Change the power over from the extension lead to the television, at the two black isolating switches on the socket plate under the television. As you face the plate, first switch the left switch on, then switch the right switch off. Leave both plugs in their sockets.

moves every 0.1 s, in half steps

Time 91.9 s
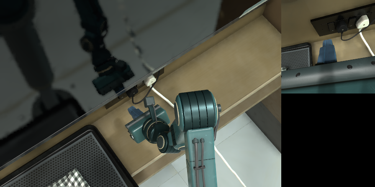C565 R488817385455560566583500556000

R488554534
R488562540
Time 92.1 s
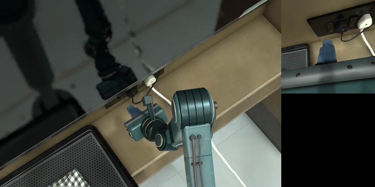C565 R487823389455560566582500557000

R485562545
R479556549
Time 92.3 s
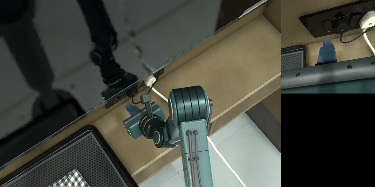C565 R486829393455560566582500557000

R477540545
R476524537
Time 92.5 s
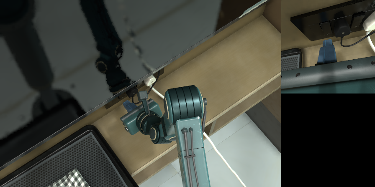C565 R484833397455560566582500557000

R480508528
R487502520
